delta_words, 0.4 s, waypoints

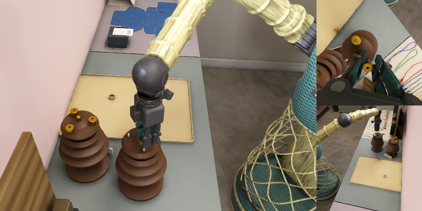R 1 668 571, 0 100 1, 44 1 -90, 25. Base. Camera 1765, 3 69 73, 100 -5 0

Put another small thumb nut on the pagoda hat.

R right 1 down 13 near 3 tipaway 0 close 6
